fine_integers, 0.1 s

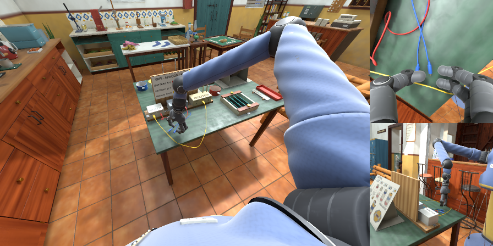R 717 -101 45, 12 11 -99, -74 -65 -16, 24, tips 0 -24 158, 15 23 160, -15 22 160. Base. Camera 135 -24 706, 67 -17 -72, -24 -97 0
71684,-10147,4543,-27282,12278,-919,2358,0,-2364,15840,1517,2259,15993,-1517,2229,15983,0,0,0

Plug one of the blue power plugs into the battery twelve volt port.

72734,-9848,2740,-27449,11352,-976,2346,0,-2400,15821,1517,2187,15977,-1517,2240,15975,-5,-2,-2
